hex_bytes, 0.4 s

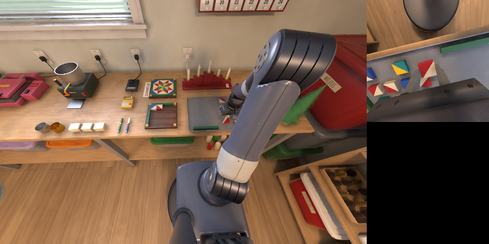R 266 625 425, 0 100 1, -100 1 -10, 39. Base. Camera 687, 0 84 54, 100 0 0

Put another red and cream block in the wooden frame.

5E2CDF79B7F1804831AC6800800800
